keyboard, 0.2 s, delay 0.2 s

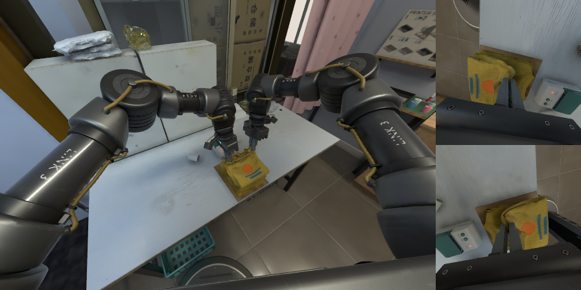R 164 502 479, -1 98 -19, 50 -15 -85, 6. L 47 502 411, 17 98 -9, -48 16 86, 3. Base. Camera 651, 0 71 70, 100 0 0

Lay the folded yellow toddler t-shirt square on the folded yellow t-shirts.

R> a2 f10 w5 k1 x1 L> a3 f10 w4 k1 x3
